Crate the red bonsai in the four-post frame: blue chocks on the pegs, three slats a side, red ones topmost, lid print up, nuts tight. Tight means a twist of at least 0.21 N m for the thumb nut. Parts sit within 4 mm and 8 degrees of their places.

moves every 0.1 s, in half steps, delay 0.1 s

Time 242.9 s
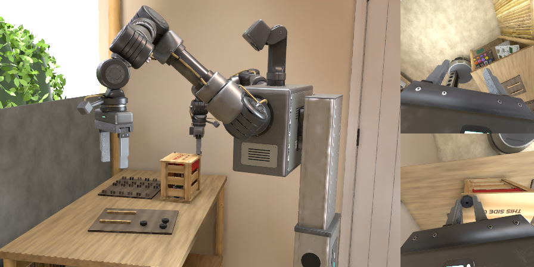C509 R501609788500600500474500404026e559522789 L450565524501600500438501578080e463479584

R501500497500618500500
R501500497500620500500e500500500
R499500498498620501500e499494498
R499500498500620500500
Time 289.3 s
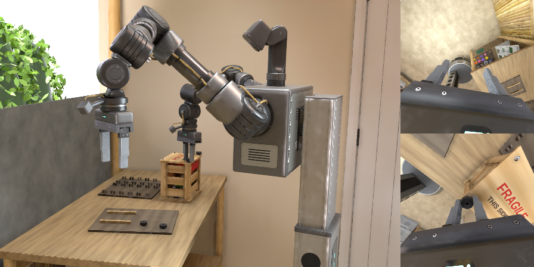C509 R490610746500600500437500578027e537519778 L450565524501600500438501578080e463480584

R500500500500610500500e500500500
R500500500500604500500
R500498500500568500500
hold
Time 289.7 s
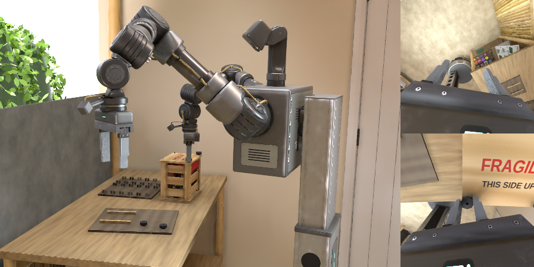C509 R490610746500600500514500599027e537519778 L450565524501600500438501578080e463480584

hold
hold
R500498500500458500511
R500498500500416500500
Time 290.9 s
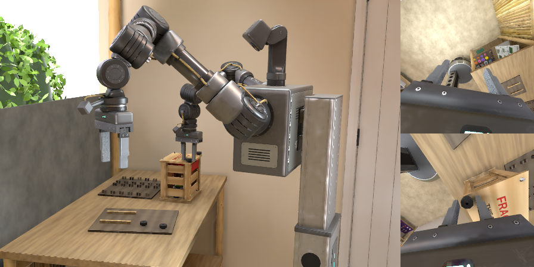C509 R490610746500600499403500524038e537514776 L450565524501600500438501578080e463480584

R500500500501392502500
R503500501500392500500e497484493
R500500500500392500500
R498498501500392500500e500500500
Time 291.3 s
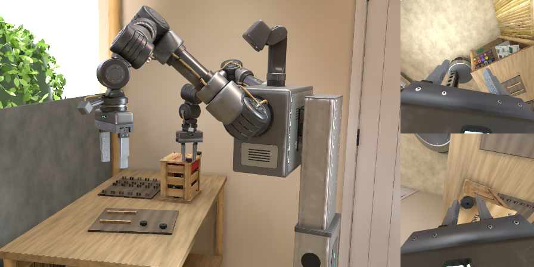C509 R490610746500600500413500451038e537511774 L450565524501600500438501578080e463479584

R500500500500392500500
R500500500500392500500
R503500501500392500500
R502500499500392500500e500500500
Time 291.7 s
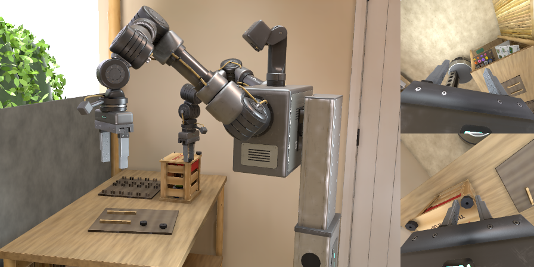C509 R490610746500600500471500404038e536512774 L450565524501600500438501578080e463480584

R500500500500392500500e502508506
R500500500500390500500
R501500502500390500500
R500500500500406500462
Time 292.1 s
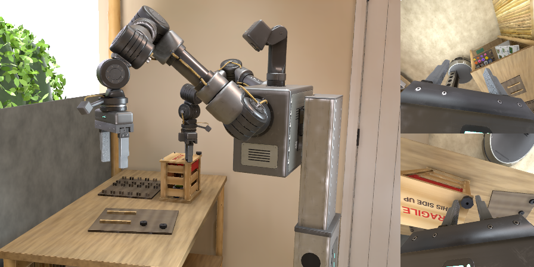C509 R490610746501600500545500411038e536512775 L450565524501600500438501578080e463480584

R500498500500476500500
R499498498500554500500e501502502
R500500500500600500500
R500500500500610500500
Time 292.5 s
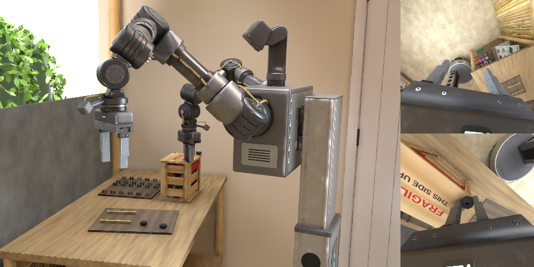C509 R490610746501600500555500417028e536512774 L450565524501600500438500578080e463480584

R500500500500608500500
R500500500500608500500e501508504
R500500500500610500500
R500500500500610500500
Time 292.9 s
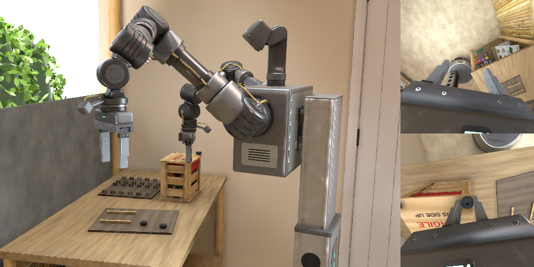C509 R490610746501600500482500402027e537515776 L450565524501600500438501578080e463480584

R500500500500608500500
R500500500500608500500e501508504
R500500500500608500500
R500500500500610500500
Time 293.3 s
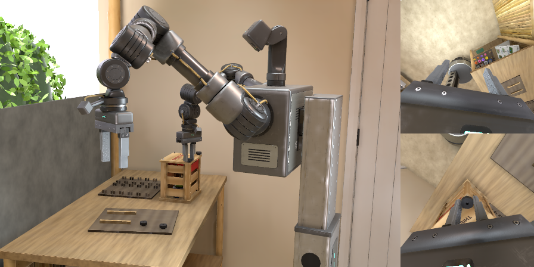C509 R490610746500600500414500449027e537517777 L450565524501600500438500578080e463480584

R500500500500610500500
R500500500500608500500e501502502
R500500500500610500500e498488494
R501500502500608500500
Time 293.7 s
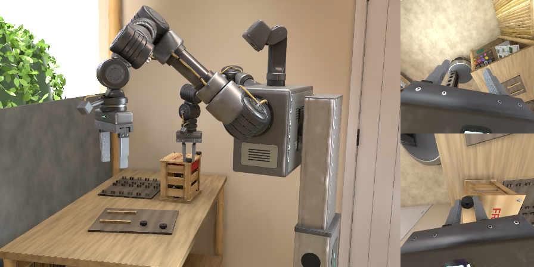C509 R490610746500600499401500513027e537519778 L450565524501600500438501578080e463479584

R501500502500610500500e499500498
R501498502500608500500
R500498500500608500500e497502499
R500498500500608500500e499492496
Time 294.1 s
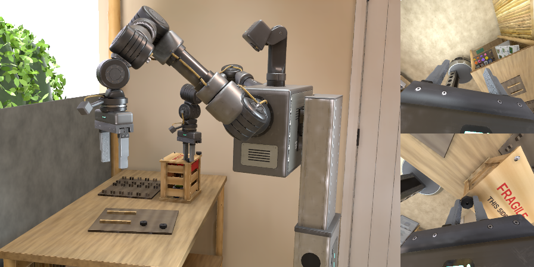C509 R490610746500600500437500578027e538518777 L450565524501600500438500578080e463480584

R500498500500610500500
R500498500500602500500e500500500
R500498500500568500500
hold
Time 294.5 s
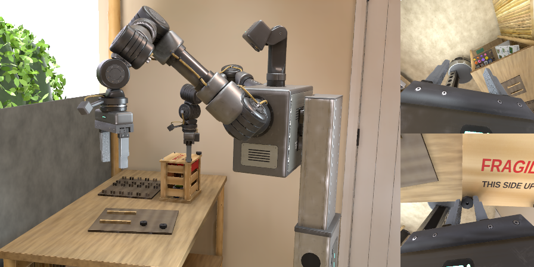C509 R490610746500600500513500599027e537518777 L450565524501600500438501578080e463480584

hold
hold
R500498500500458500510
R500498500500416500500
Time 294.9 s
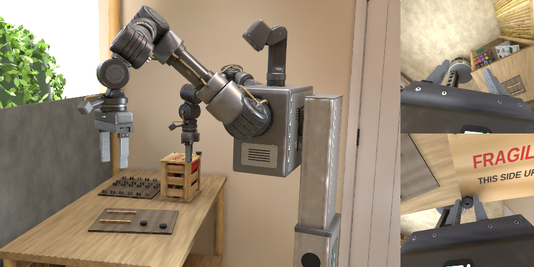C509 R490610746500600500517500599027e537518777 L450565524501600500438501578080e463480584

R500498500500392500500e500484496
R502500499500392500500
R502500499500392500500
R502500499500392500500
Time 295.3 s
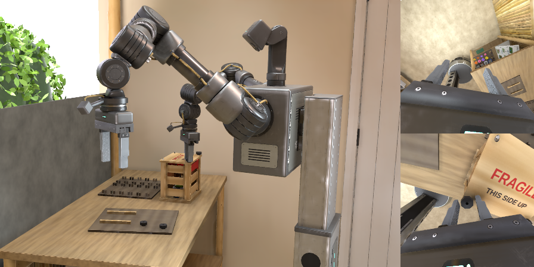C509 R490609746500600500447500585037e537516777 L450565524501600500438501578080e463480584

R500500500500392500500e497486493
R500500500500390500500
R500500500500390500500
R500500500500392500500e497486493
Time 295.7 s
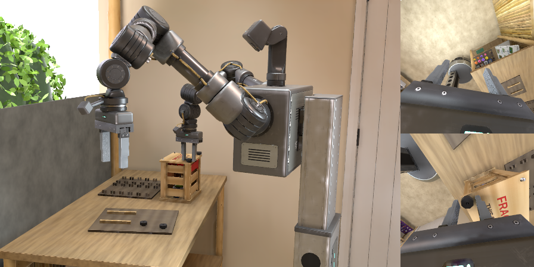C509 R490610746500600499403500525037e537514776 L450565524501600500438501578080e463480584

R501500502500390500500
R500500500501392502500
R500500500501392502500e501502502
R500498500500390500500
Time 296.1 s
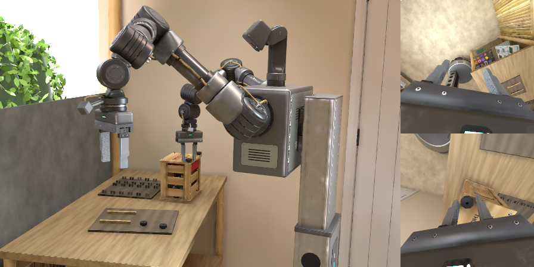C509 R490610746500600499408500460037e537512775 L450565524501600500438501578080e463480584

R501500502500392500500
R500500500500390500500
R502500499500392500500e501504502
R500498500500392500500
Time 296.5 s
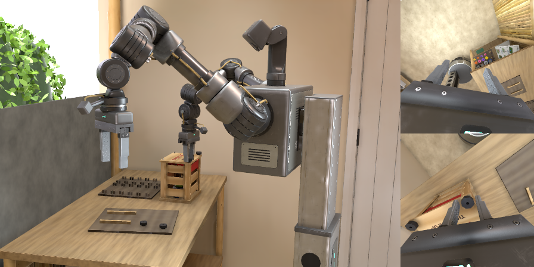C509 R490610746500600500471500404037e536512774 L450565524501600500438501578080e463480584

R500500500500392500500
R500500500500392500500
R502500499500392500500
R500500500500406500462e503512507
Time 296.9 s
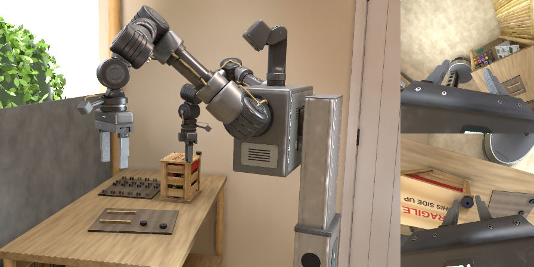C509 R490610746500600500545500410037e536511774 L450565524501600500438501578080e463480584

R500500500500476500500
R500500500500556500500
R500500500500600500500
R500500500500610500500
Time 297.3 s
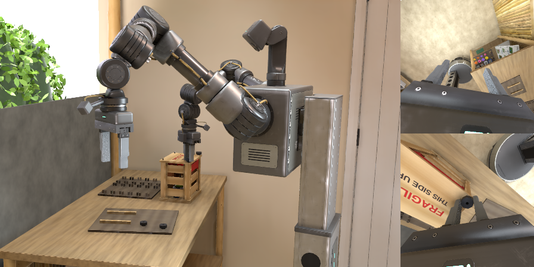C509 R490610746501600500546500411027e537515776 L450565524501600500438501578080e463480584

R500500500500612500500
R500500500500610500500e502510506
R500500500500610500500
R500500500500612500500
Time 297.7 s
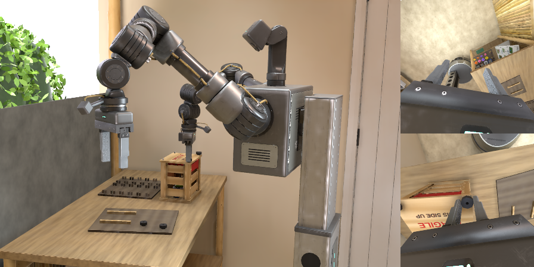C509 R490610746500600500471500404027e537517777 L450565524501600500438501578080e463479584

R500500500500612500500e501512504
R500500500500610500500
R500500500500610500500e501490497
R500500500500608500500
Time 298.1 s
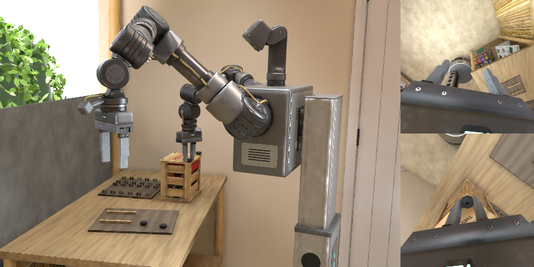C509 R490610746500600500412500453027e537518777 L450565524501600500438501578080e463480584

R500500500500590500500e499494498
R500498500500572500500
R500498500500562500500
R500498500500560500500
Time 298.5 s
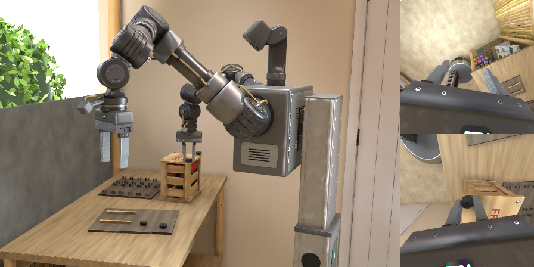C509 R490610746500600500401500511027e537518778 L450565524501600500438501578080e463479584

R500498500500558500500
R500498500500558500500e499500498
R500498500500558500500e497486493
R500498500500558500500e497482493
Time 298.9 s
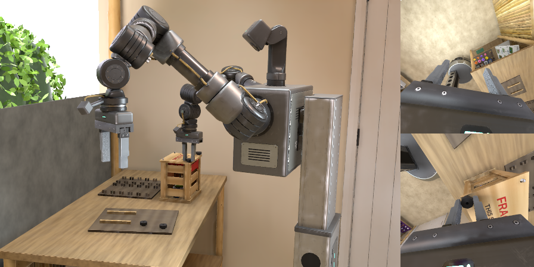C509 R490610746500600500413500550027e538518777 L450565524501600500438501578080e463480584

R500498500500558500500
R500498500500560500500
R500498500500558500500
R500498500500558500500
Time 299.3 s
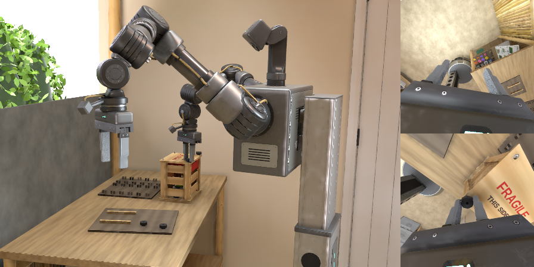C509 R490610746500600500440500580027e537518777 L450565524501600500438501578080e463479584

R500498500500560500500
R500498500500556500500e499500498
R500498500500536500500
R500500500500492500500
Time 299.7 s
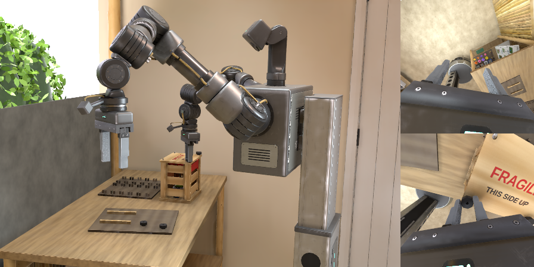C509 R490610746500600500475500597027e537519778 L450565524501600500438501578080e463480584

hold
hold
hold
hold
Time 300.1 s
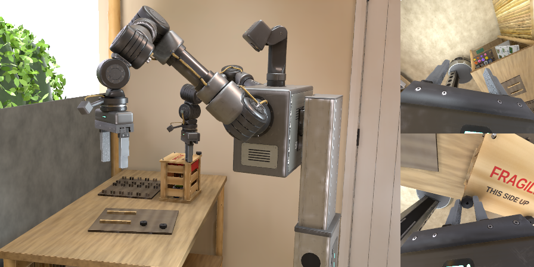C509 R490610746500600500469500595027e537519778 L450565524501600500438500578080e463480584

R500500500500456500511
R500500500500412500500
R500500500500388500500
R502500499500386500500
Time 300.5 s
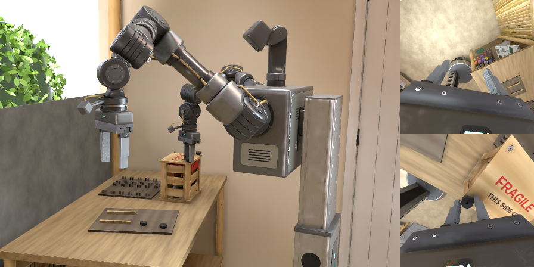C509 R490610746500600500436500577038e537518777 L450565524501600500438501578080e463480584

R502500499500386500500e499488496
R500500500500388500500
R500498500500388500500
R500500500500396500500e500486496
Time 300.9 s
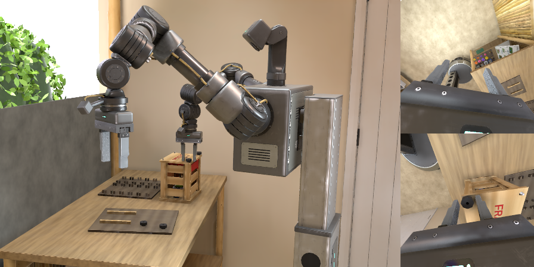C509 R490610746500600500400500499038e537516777 L450565524501600500438501578080e462479584

R500500500500432500500
R500500500500472500500
hold
hold
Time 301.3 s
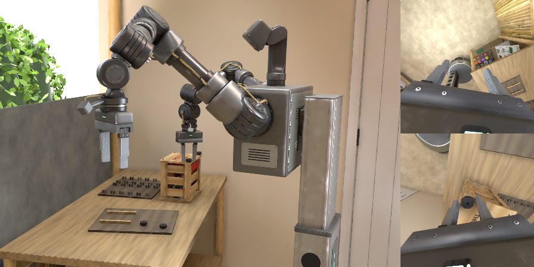C509 R490610746500600499405500468038e537515776 L450565524501600500438501578080e463480584

hold
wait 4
R500502500500500500462
hold
R500500500
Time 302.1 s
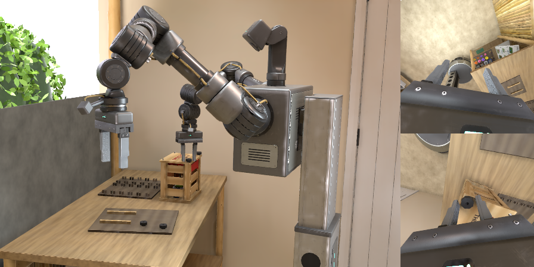C509 R490610746500600499405500468030e537515776 L450565524501600500438501578080e463479584

hold
hold
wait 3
R502498499500532500500
R502498499500564500500
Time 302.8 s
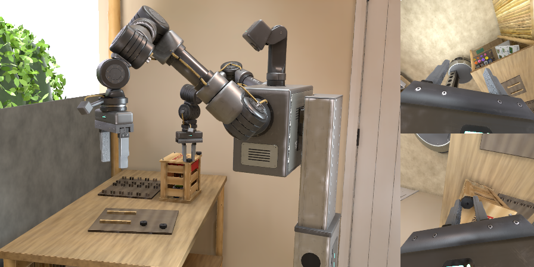C509 R490610746500600500405500470027e537515776 L450565524501600500438501578080e463480584

R500498500500580500500
R500498500500576500500e501504502
R500498500500552500500
hold
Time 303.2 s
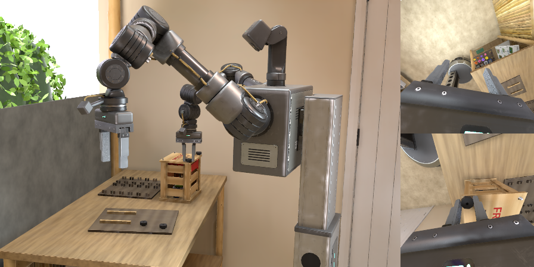C509 R490610746500600500401500515027e537517777 L450565524501600500438501578080e463479584

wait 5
R503498501
hold
hold
R502498499500532500500
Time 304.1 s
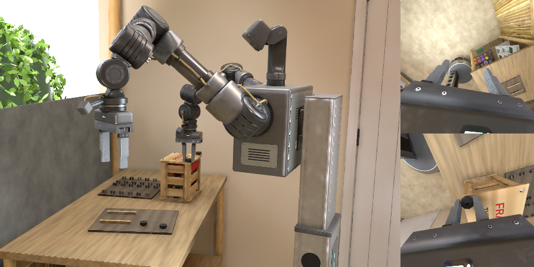C509 R490610746500600499403500524027e537517777 L450565524501600500438501578080e463479584

R502498499500560500500
R502498499500576500500
R503498501500572500500
R502498499500548500500
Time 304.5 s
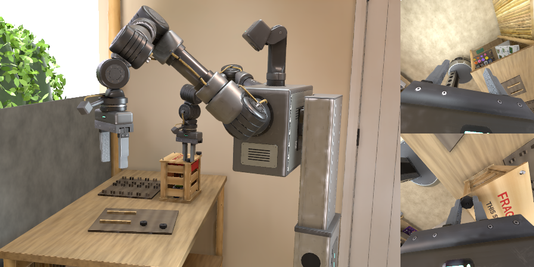C509 R490610746500600500422500563026e537519778 L450565524501600500438501578080e463479584

R502498499500522500500
R500498500
hold
hold
